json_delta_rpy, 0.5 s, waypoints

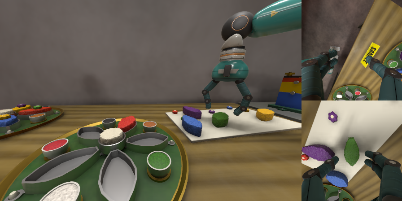R 438 -345 69, 1 0 -100, -84 -54 -1, 64, tips 0 -41 146, 12 40 147, -12 40 146. L 304 442 153, 0 1 -100, 99 17 0, 70, tips 0 44 145, 12 -43 146, -12 -43 147. Base. Camera 187 -25 170, 94 -26 -23, -26 -96 0

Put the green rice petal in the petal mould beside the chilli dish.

{"right": {"position": {"x": 0.2, "y": 0.5, "z": -25.1}, "grip": 0.36, "thumb": {"thumb_x": 0.0, "thumb_y": 9.7, "thumb_z": 0.0}, "index": {"index_x": 0.0, "index_y": -9.5, "index_z": 0.0}, "middle": {"middle_x": 0.0, "middle_y": -9.4, "middle_z": 0.0}}, "left": {"thumb": {"thumb_x": 0.0, "thumb_y": -0.1, "thumb_z": -0.1}, "middle": {"middle_x": 0.0, "middle_y": -0.7, "middle_z": -0.1}}}
